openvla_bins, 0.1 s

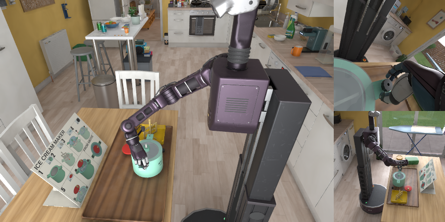R -120 258 1060, 1 83 55, 57 45 -69, 36, tips 13 15 104, 20 63 105, 5 63 105, -8 34 55, -18 33 50. Base. Camera 956, -2 -83 -56

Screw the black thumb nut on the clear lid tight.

128 128 127 127 124 125 112 128 128 128 128 128 128 128 128 128 128 128 128 128 128 128 128 128 128
